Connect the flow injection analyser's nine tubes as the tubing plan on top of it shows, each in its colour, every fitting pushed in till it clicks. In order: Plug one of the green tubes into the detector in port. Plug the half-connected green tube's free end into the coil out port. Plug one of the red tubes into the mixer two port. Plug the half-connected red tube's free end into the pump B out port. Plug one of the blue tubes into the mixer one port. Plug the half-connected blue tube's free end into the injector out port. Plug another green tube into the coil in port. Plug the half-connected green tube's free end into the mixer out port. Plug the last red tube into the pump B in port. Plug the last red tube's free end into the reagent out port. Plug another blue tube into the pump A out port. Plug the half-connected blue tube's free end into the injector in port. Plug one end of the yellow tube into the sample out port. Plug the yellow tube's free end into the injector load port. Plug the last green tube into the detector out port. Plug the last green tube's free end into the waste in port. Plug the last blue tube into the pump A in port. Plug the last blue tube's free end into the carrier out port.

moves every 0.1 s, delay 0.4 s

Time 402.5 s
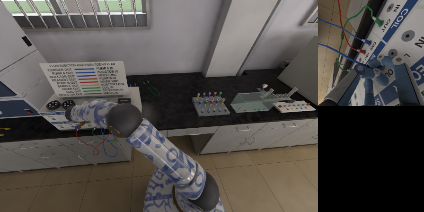C547 R410652358498588547495453588014t500529603i508498626m492498625e480567298 E495547

hold
hold
R501499508
R501499511
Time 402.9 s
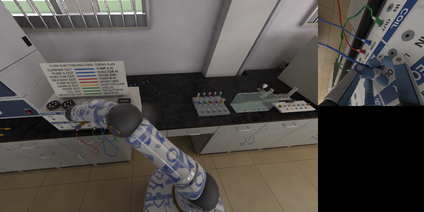C547 R410652358498588547495453588014t500529602i508498625m492498625e480567298 E495547

R501500513
R501500514t500499498
R501500514i485505493m515506493
R501501511i485504493m515505493
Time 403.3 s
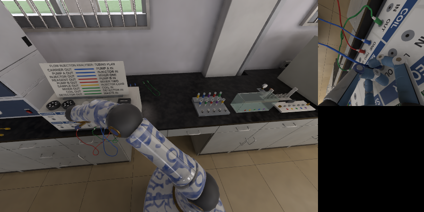C547 R410652359498588547495453588014t500529603i508498625m492498625e480567299 E495547

Ri485505493
hold
R501500504
R500500499
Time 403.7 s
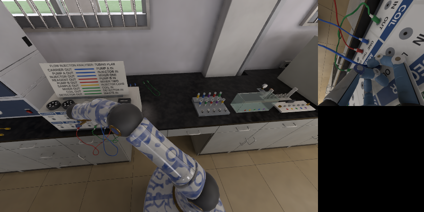C547 R410652361498588547495453588015t500528601i508495623m491495623e480568300 E495547

R500500496
R501500495
R501500497
hold
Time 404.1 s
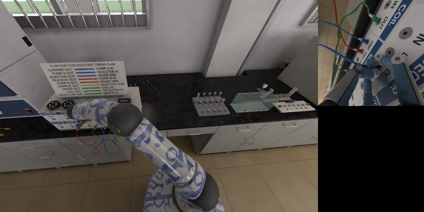C547 R410652361497588547495453588016t500528601i508494623m491495623e480568300 E495547

hold
hold
hold
hold
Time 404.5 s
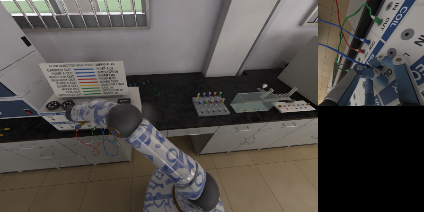C547 R410652359498588547495453588013t500528601i508499626m492500626e480567298 E495547

hold
Rt500501502i514507508m488507506
Ri513511510m487511510
Ri513513510m487513510
Ri502505506m498504506
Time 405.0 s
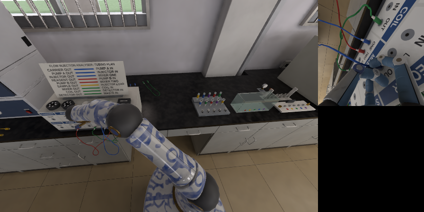C547 R410652359498588547495453588013t500528601i508500626m491500626e480567298 E495547

Rt500499499i494498503m507497503
Rt500499498i492495502m508495502
Ri494496502m507496502
Ri498498503m503499503
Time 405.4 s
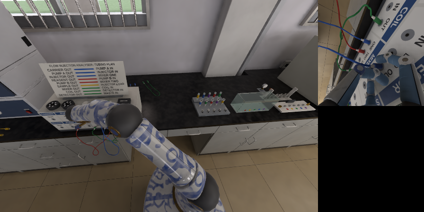C547 R410652359498588547495453588034t500529603i520511636m480511636e480567298 E495547

Ri501500504m502499503
Rt500500501i502502504m503499503
Ri503502504m498501504
Rt500501501m495503504
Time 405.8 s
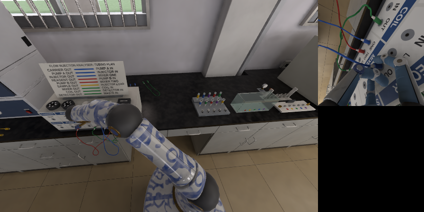C547 R410652359498588547495453588023t500528601i513508640m487507639e480567298 E495547

R500498499t500501501
R500493498
R500486497i500500501
R500482495
